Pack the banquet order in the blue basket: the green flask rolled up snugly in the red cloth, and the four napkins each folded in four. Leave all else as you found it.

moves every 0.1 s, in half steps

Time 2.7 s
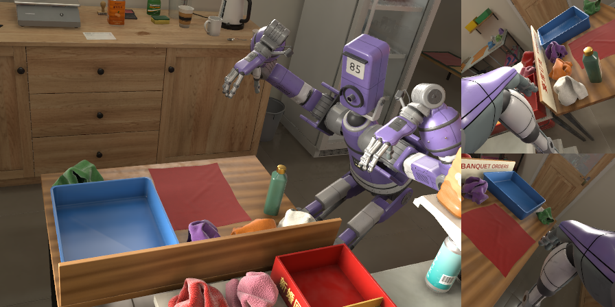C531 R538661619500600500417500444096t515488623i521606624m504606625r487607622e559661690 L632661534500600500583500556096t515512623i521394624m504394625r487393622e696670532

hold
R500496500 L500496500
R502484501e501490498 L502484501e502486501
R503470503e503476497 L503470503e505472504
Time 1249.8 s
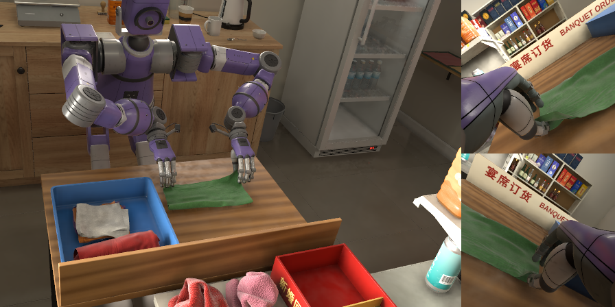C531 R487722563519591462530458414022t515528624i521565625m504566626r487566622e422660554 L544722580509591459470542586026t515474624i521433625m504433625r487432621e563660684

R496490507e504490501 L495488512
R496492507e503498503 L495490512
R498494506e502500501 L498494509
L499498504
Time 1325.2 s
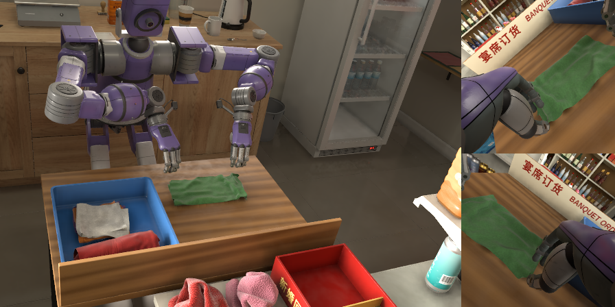C531 R486714574510599495552491415024t515527624i521566626m504566625r487566622e409658550 L538714594497600496488504599024t515473625i521434625m504434625r487433622e561656690

R503500500
R504502498i500499500r500499500 L500502497500498500500t500499500r500501500
R511512496502506504500t500505499i500496499m500499500 L501512487500490500500t500494499i500502500m500502500
R519526493502512507500t500501500i500499500 L501526477501482498500t500499500r500501500
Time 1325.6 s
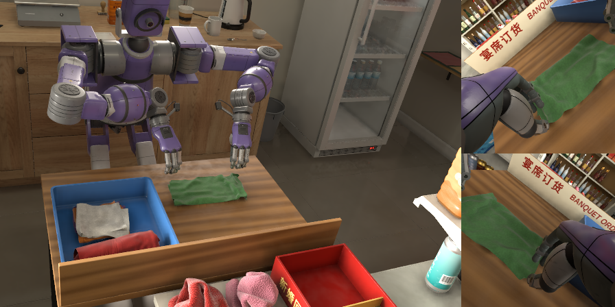C531 R487715573508600496550492414020t515529624i521564625m504566625r488566622e411658551 L538716592498600496483504599020t515470624i521435625m504435625r487434622e562657689

R522532490501514508500t500506499i500497499m500498499 L501532474501478498500i500501500m500501500
R519530490501514508500t500499500i500501500m500499500 L501530477500476497500
R511526494502512507500 L502526486500482497500e508506467
R507524495t500497501 L501524493e504500480
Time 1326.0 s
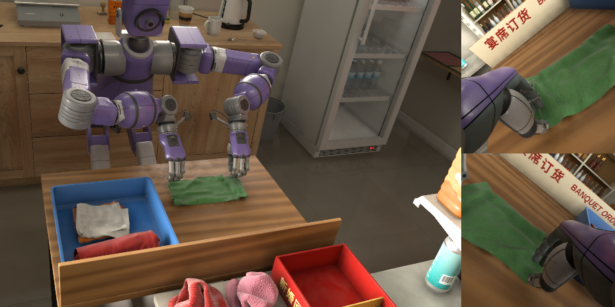C531 R491722572502600496543496410020t515529624i521564625m504565625r488566622e418662552 L538722588500600496470503595021t515471625i521435625m504435625r487434622e564659680

R501522496 L501520496500498500500
R501520496 L500520497
R501518498 L500518497
R501514498 L501516498
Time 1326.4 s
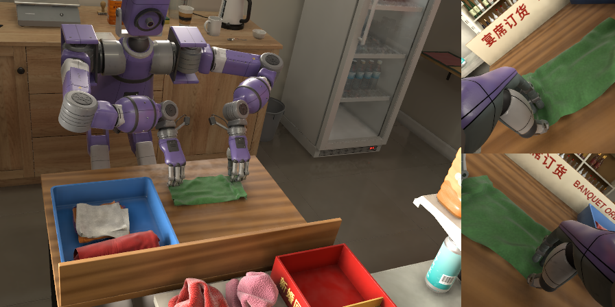C531 R491726571502600496543496410021t515528625i521565625m504565625r488566622e418664553 L538726587500600496469503595021t515471625i521435625m504435625r487434622e564659678

R501508498
hold
hold
Rt500504500i500498500m500497500r500497500 Lt500497500i500502500m500503500r500503500
R498504499497500500500t500506500i500496500m500495500r500495500 L500504500498500499500t500495500i500505500m500505500r500505500
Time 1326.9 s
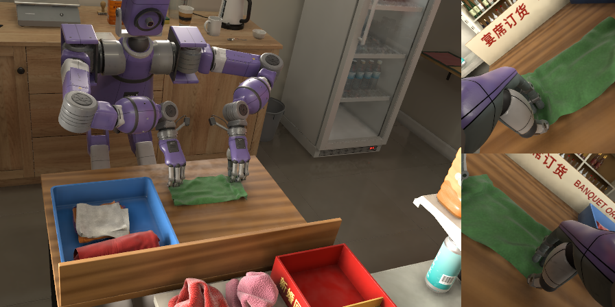C531 R491726571502600496543496410019t515529625i521564625m504563625r487564622e418665553 L538726587500600496469503595019t515471625i521436625m504437625r487436622e564660678

Rm500495500r500495500e503496500 Lm500505500r500505500
R498504499497502500500t500507499i500496500m500495500r500494500 L502504501497500500500t500494500i500505500m500505500r500505500
R501504498496502499500t500507499i500496500m500495500r500494500 L503506500496500499500t500493499i500505500m500505500r500505500
R500504500496500499500i500496500m500495500r500494500 Lt500493499i500505500m500505500r500505500
